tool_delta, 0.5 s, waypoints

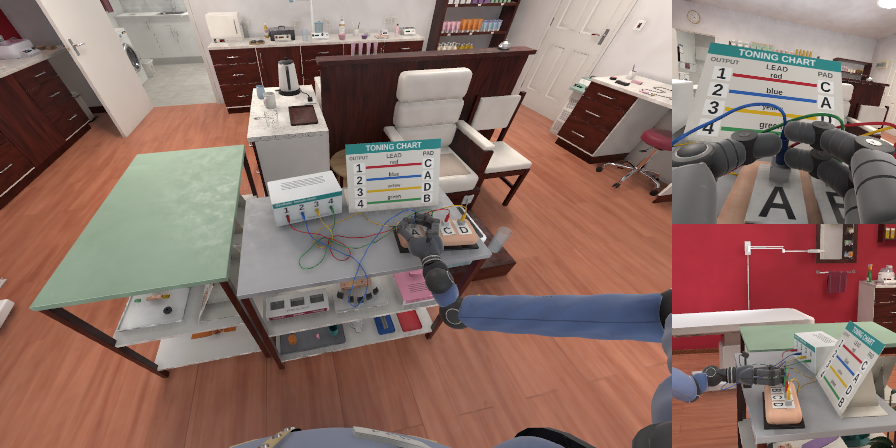R 285 643 664, -6 -3 100, 100 -7 6, 2, tips 0 -14 159, 15 9 160, -15 11 160. Base. Camera 746, 0 71 70, 100 0 0

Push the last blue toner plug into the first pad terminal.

R499500500500499500498t500499500i500501500 B500500500
